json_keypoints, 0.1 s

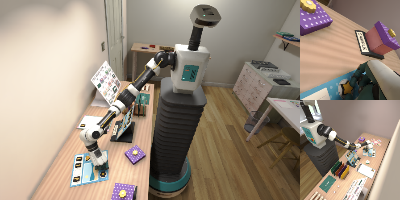R 454 -477 0, 8 -6 -99, 60 80 0, 7, tips 17 31 106, 18 62 108, 7 45 63, -10 43 56, -22 42 51. Base. Camera 948 -231 888, -81 0 -59, -6 99 9
{"arm": {"points": [443.7, -469.8, 119.5, 445.5, -487.5, 0.0, 461.8, -465.6, 0.2], "thumb": [17.1, 31.1, 106.0], "index": [18.5, 62.2, 107.8], "middle": [6.6, 44.6, 63.0], "ring": [-9.9, 43.0, 56.2], "little": [-22.0, 42.2, 51.0]}, "base": [0.0, 0.0, 0.000]}

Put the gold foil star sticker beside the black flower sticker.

{"arm": {"points": [442.8, -469.2, 117.6, 446.8, -484.1, -1.9, 458.7, -468.1, -1.8], "thumb": [18.1, 36.1, 103.1], "index": [19.5, 54.2, 103.8], "middle": [6.6, 44.7, 62.9], "ring": [-10.0, 42.8, 56.0], "little": [-21.7, 42.2, 51.0]}, "base": [-0.1, -0.1, 0.000]}
